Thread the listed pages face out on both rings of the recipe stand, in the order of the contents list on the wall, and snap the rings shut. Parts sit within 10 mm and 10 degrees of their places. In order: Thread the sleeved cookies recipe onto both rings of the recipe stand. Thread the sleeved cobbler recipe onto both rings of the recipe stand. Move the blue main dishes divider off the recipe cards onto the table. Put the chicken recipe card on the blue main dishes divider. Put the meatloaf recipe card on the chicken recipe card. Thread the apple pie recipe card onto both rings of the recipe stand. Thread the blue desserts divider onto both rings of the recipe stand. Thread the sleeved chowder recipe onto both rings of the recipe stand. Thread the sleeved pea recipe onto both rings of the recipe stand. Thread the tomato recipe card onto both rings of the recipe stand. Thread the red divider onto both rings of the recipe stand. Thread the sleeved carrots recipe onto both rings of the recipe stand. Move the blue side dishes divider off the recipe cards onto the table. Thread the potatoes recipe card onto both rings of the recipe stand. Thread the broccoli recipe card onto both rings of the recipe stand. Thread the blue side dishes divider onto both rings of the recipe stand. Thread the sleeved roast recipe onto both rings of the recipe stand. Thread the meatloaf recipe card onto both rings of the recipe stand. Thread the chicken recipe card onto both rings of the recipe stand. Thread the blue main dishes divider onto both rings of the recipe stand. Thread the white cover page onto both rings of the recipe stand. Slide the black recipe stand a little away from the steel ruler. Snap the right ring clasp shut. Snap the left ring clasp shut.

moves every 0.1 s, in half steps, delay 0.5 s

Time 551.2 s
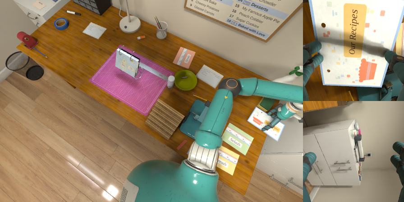C570 R615693145561515578517402505120t500431645i512568646m488568647e526668049 L652698288493597478429479432099t500559646i512443646m488443647e586656320

L445478413522510498500
L461480419516512500500e582526458
L476486438509510502500e562502461
L487490458502506501500e535492476
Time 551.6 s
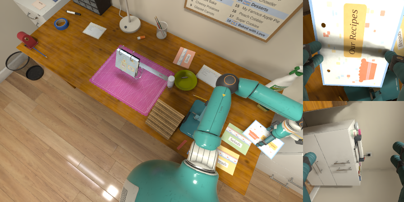C570 R615692145561515578517402505120t500431645i512568646m488568647e526668049 L638694267499599484420490441099t500559646i512443646m488443647e581649322

L495498481e515494488
L499498494498502500500
L500500500
hold
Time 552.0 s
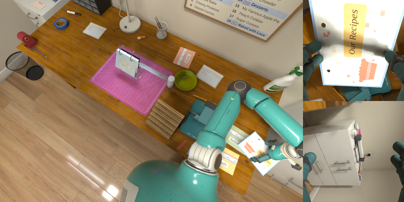C570 R615692145561515578517402505120t500431645i512568646m488568647e526668049 L628689250500600499415500447099t500559646i512443646m488443647e594653316

L500498500
R500490500e500490500 L500488500500500498500e498490500
R500472500500500498500e498472500 L500472500e496476499
R500454500e497456503 L500454500500500498500e493458498
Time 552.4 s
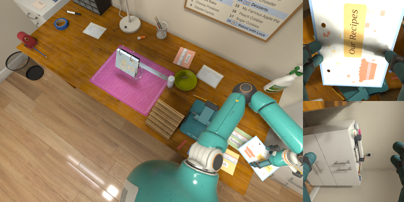C570 R615693145561515578517402505120t500431645i512568646m488568647e526668049 L626689246499600500414499449099t500559646i512443646m488443647e599651312

R500442500500500498500e497444503 L500442500500500498500e491448496
R500438500e497438503 L500438500501500498500e493446496
R498440500500500498500e497438503 L498440500e490446494
R498450500e497446503 L498450500500500498500e486452495
R500458500e497452505 L500458500e484458496
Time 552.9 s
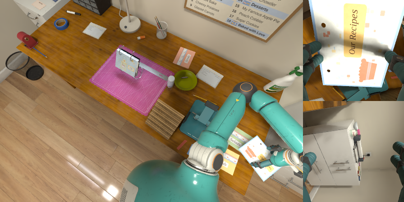C570 R615690145561515578517402505120t500431645i512568646m488568647e526665049 L626685246500600499414500449099t500559646i512443646m488443647e598649312

R500462500e497452505 L500462500e486460493
R500466500e498454507 L500466500500500502500e485464491
R500482500499500504500e498462509 L502480500e485474489
R500500500500500506500e500476508 L504498499501500504500e489488488
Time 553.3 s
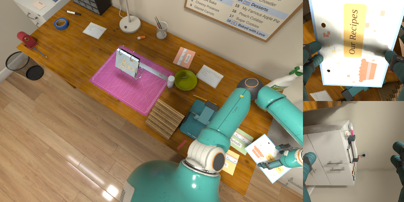C570 R615676145561514578515401506120t500431645i512568646m488568647e526653050 L626672246502600500414501449099t500559646i512443646m488443647e596637311

R500510500 L502510500e496502493
R502510500
hold
hold
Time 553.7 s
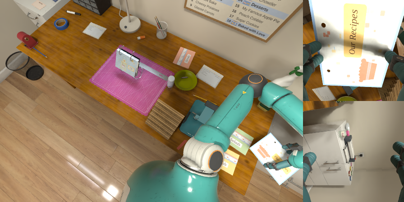C570 R615667145562513578515401506120t500431645i512568646m488568647e525643051 L626663246502600499414501449099t500559646i512443646m488443647e593628310

hold
L500498500500500500500 B497502503
B491506511
B482512521
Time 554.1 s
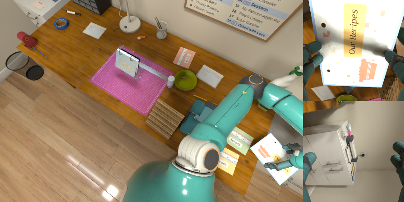C570 R615668145561515578518402505120t500431645i512568646m488568647e525640052 L626664246499600500414499449099t500559646i512443646m488443647e592628308

B474517531
L493496506 B466522539
B459526547
B453529553
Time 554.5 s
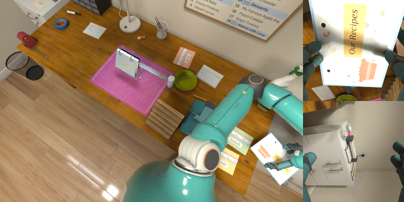C570 R615668146561515578518402506120t500431645i512568646m488568647e525640053 L626664247499600500414499448099t500559646i512443646m488443647e591627309

B450531558
B447533561
B445534563
B446533562
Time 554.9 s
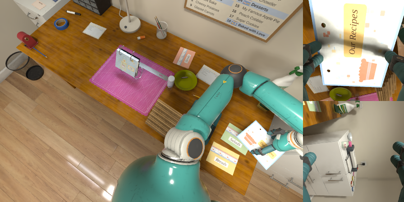C570 R610668162554515583517402507120t500431645i512568646m488568647e528640061 L612664264499600500419499441099t500559646i512443646m488443647e572627323

B448532560
B451530557
B456527551
B462524545
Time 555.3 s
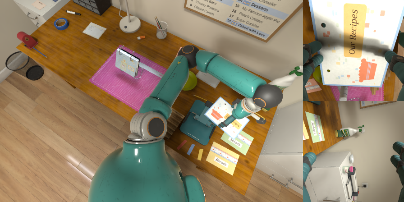C570 R594668193539515591516402510120t500431645i512568646m488568647e530640080 L579663294499600500430499429099t500559646i512443646m488443647e530627345

B468520537
B476515528
B485510518
B493505508
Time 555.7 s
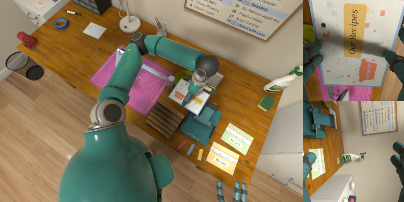C570 R571668223523515596513402513120t500431645i512568646m488568647e530640101 L539663320500600499444499417099t500559646i512443646m488443647e481627361

B498503503
B499504505
B497509509
B494514514
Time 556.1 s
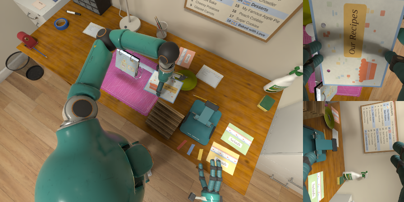C570 R554667240511515598512402514120t500431645i512568646m488568647e527640113 L511663332500600499454499411099t500559646i512443646m488443647e449627366

B492518518
B490521522
B489524526
B488527529
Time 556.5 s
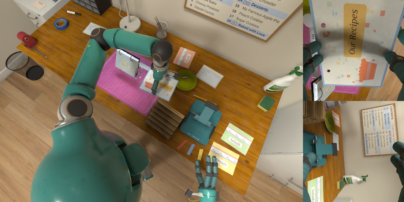C570 R552668242509515598512402514120t500431645i512568646m488568647e527640116 L507663333499600500456499410099t500559646i512443646m488443647e444627367

B487530532
B485532534
B484534537
B484536538
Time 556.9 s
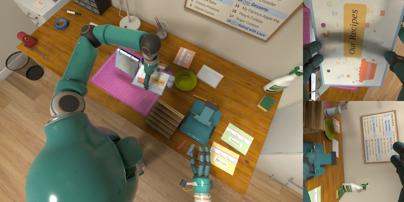C570 R546668253504515599511402515120t500431645i512568646m488568647e527640125 L496663342499600500460499408099t500559646i512443646m488443647e432627372

B483537540
B482538541
B482538541
B483538541
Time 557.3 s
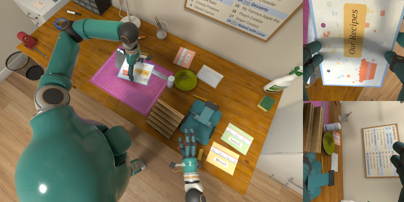C570 R533668271495515599509402516120t500431645i512568646m488568647e526640142 L475663355499600500469499405099t500559646i512443646m488443647e408627379

B483537540
B483536538
B484535537
B485533536
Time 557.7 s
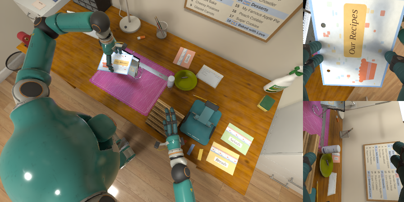C570 R514668293483515597508402517120t500431645i512568646m488568647e523640163 L447663369500600499481499402099t500559646i512443646m488443647e377627384

B486531534
B487529531
B489526527
B490522524
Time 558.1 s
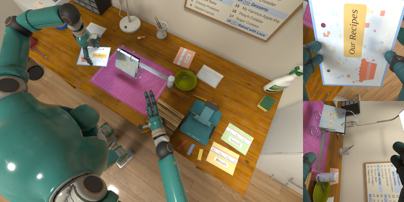C570 R493668311472515595505402518120t500431645i512568646m488568647e517640184 L417663379500600499492499400099t500559646i512443646m488443647e346627386

B492519520
B493515516
B495511512
B497507508
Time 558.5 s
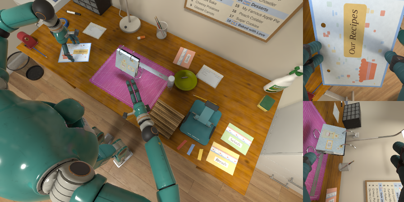C570 R473668325462515591504402518120t500431645i512568646m488568647e510640201 L390663385500600499503499400099t500559646i512443646m488443647e319627385

hold
hold
R502500500
hold
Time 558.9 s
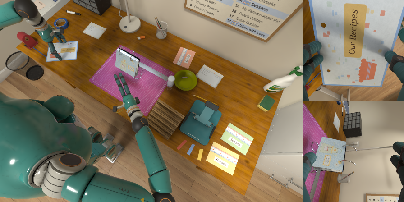C570 R460667333457515589502402518120t500431645i512568646m488568647e505640211 L374663387500600499509499400099t500559646i512443646m488443647e303627383

hold
hold
hold
hold
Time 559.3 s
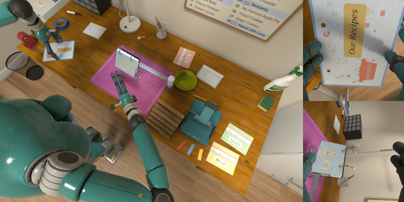C570 R457668334455515588502402518120t500431645i512568646m488568647e504640213 L370663387500600499510499401099t500559646i512443646m488443647e299627382

L497514497500504500500e491494496
L490532494498510499500e479490491
L483556492493520496500e465502484
L478576487488530493500
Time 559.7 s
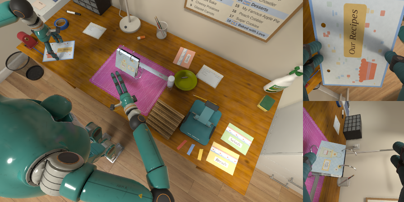C570 R457667334455515588502402518120t500431645i512568646m488568647e504640213 L370663387500600499510499401099t500559646i512443646m488443647e300627382

L471592485487536489500
L465606484486542487500
L465610484495542489500e453542471
L465612484504538493500
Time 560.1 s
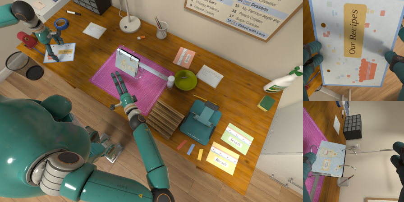C570 R457668334455515588502402518120t500431645i512568646m488568647e504640213 L369668386500600498505498400099t500559646i512443646m488443647e297626381

L469612483513534501500
L473612484518530506500
L477612483516528506500
L480604487512524505500
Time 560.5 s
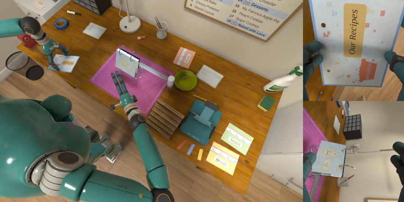C570 R457667334455515588502402518120t500431645i512568646m488568647e504640213 L363689383506599488477490403099t500559646i512443646m488443647e288632376

L485588491505516505500
L493570496502508501500
L498544499
L498528499
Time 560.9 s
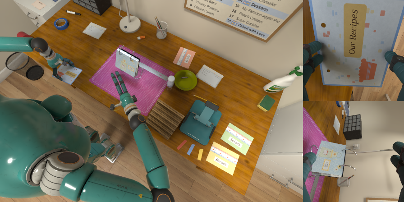C570 R457667334455515588502402518120t500431645i512568646m488568647e504640213 L356713380503600496454498411099t500559646i512443646m488443647e282641372

L500512500500500500500
hold
hold
hold
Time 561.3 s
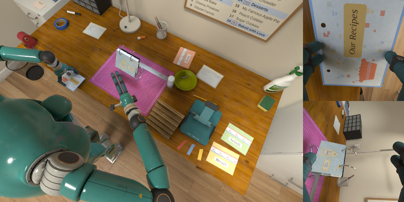C570 R457667334456515588502402518120t500431645i512568646m488568647e504640213 L354731379500600500444500417099t500559646i512443646m488443647e282651370

hold
Lt500492501i500507501m500506501
Lt500496501i500503501m500502501
Lt500501500i500498500m500498500
Lt500503500i500496500m500496500
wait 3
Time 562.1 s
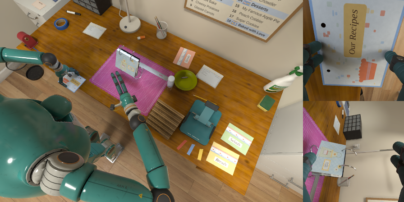C570 R457667334455515588502402518120t500431645i512568646m488568647e504640213 L354733378500600500444500417099t500559646i512443646m488443647e283653369

hold
L500496500
L500492500
L500484500
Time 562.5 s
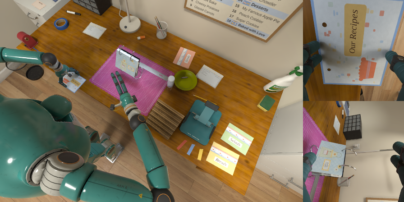C570 R457667334455515588502402518120t500431645i512568646m488568647e504640213 L354733378500600500444500417104t500561646i512440647m488440647e283653369

L502478500
L502480500
L500490500
hold
hold
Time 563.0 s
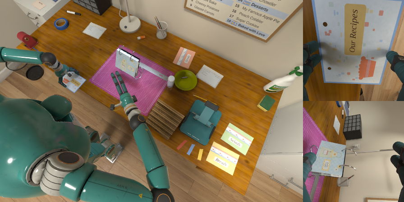C570 R457667334455515588502402518120t500431645i512568646m488568647e504640213 L353732378500600500444500417105t500562646i512439647m488439647e282652369

R498498515498508499500 L495492495505502497500t500494500i500504500m500503500
R495498536495518497500 L491484488510502491500t500493500i500505500m500504500
R494496564491526496500 L485482481517502485500t500495500m500504500
R492494589486534495500 L479484476524504479500i500505500m500504500
